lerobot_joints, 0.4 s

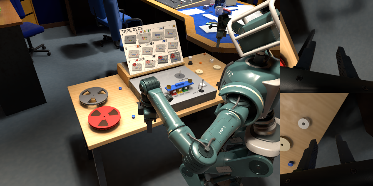R joints 101 81 -92 45 -95 97 -45, 342 -724 122, 0 0 -100, 15 -99 0, 36. L joints 89 84 -68 115 -81 108 -114, 350 400 179, 0 0 -100, -55 83 0, 41. Torso joints 268. Base. Camera 29 986 838, 43 -69 -59, -86 -51 -2
{"right_j1.pos": 100.7, "right_j2.pos": 81.4, "right_j3.pos": -92.2, "right_j4.pos": 45.4, "right_j5.pos": -94.8, "right_j6.pos": 97.3, "right_j7.pos": -44.9, "right_grip.pos": 33, "left_j1.pos": 88.7, "left_j2.pos": 84.2, "left_j3.pos": -68.4, "left_j4.pos": 115.4, "left_j5.pos": -81.2, "left_j6.pos": 108.2, "left_j7.pos": -113.9, "left_grip.pos": 38, "t1.pos": 268.0, "forward.pos": 0.0, "left.pos": 0.0, "turn_left.pos": 0.0}

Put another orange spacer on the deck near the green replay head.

{"right_j1.pos": 100.7, "right_j2.pos": 81.4, "right_j3.pos": -92.2, "right_j4.pos": 45.5, "right_j5.pos": -94.8, "right_j6.pos": 97.3, "right_j7.pos": -44.9, "right_grip.pos": 33, "left_j1.pos": 88.7, "left_j2.pos": 84.1, "left_j3.pos": -68.4, "left_j4.pos": 115.3, "left_j5.pos": -81.3, "left_j6.pos": 108.2, "left_j7.pos": -114.0, "left_grip.pos": 38, "t1.pos": 268.0, "forward.pos": -22.7, "left.pos": -58.8, "turn_left.pos": 6.4}
